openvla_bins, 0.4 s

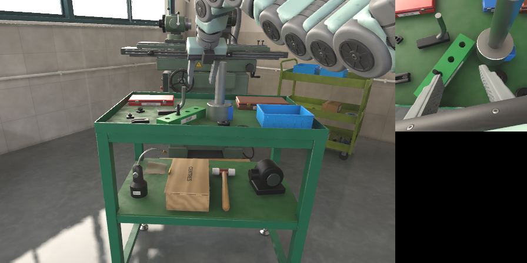R 11 -172 864, -12 58 80, 98 -5 18, 60. Base. Camera 316, 2 -93 -35

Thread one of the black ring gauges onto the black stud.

175 171 160 146 122 129 140 128 128 128
